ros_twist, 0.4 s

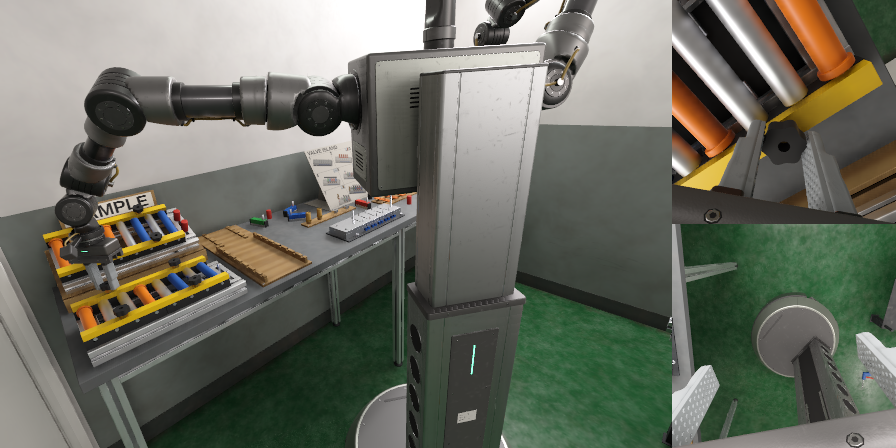R 317 -283 423, 0 0 -100, -62 -78 0, 110. L 149 829 101, 0 0 -100, 26 97 0, 30. Base. Camera -682 345 525, 92 -13 -38, -17 -98 -7

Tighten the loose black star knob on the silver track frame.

right_twist: {linear: {x: 0.000, y: 0.000, z: 0.000}, angular: {x: 0.00, y: 0.00, z: 0.00}}
right_gripper: {position: 0.110}
left_twist: {linear: {x: 0.000, y: 0.000, z: 0.000}, angular: {x: 0.00, y: 0.00, z: -2.13}}
left_gripper: {position: 0.000}
cmd_vel: {linear: {x: 0.000, y: 0.000}, angular: {z: 0.000}}
